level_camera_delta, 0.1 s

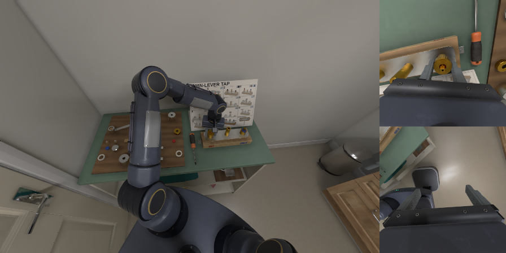R 470 297 99, 0 100 0, 90 0 -43, 110. L 122 638 456, 0 100 0, -98 0 19, 41. Base. Head 25 52. Camera 1584, 0 79 62, 100 0 0

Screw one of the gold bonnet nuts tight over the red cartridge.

R500500500500500500500 L500499500500500500515 B500500500
